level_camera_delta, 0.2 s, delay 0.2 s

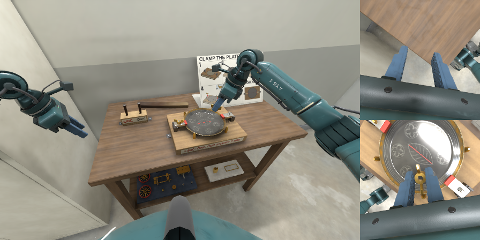R 153 329 465, -32 94 13, 41 1 91, 19. L -347 335 331, 26 94 22, 64 0 -77, 40. Base. Head 0 41. Camera 482, 0 66 76, 100 0 0

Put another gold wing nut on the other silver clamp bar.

R597522532501513500481 L500500500 B500500500
